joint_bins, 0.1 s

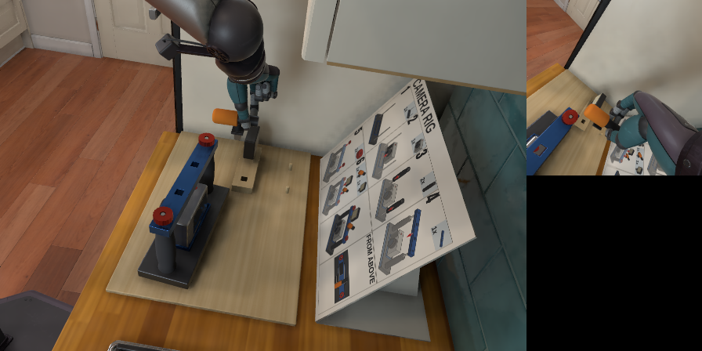R joints -27 47 -8 76 53 54 -113, 565 320 211, 14 3 -99, -19 98 0, 13, tips 15 32 125, 23 60 126, 6 60 125, -10 43 56, -22 41 51. Torso joints 865. Camera 753 -267 643, -18 72 -68, 94 33 10

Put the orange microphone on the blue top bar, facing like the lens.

134 122 128 138 129 128 120 0 128 128 128 128 128 128 128 128 128 128 128 128 128 128 128 128
